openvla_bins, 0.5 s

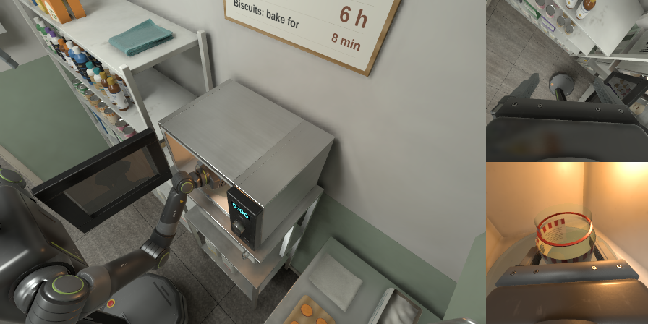R -33 18 959, 85 -27 46, 50 68 -53, 89. L -797 -316 810, 24 46 85, 96 2 -29, 110. Camera 2011, -2 -62 -79

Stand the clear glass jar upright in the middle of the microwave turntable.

126 112 157 117 123 145 172 128 128 128 128 128 128 255
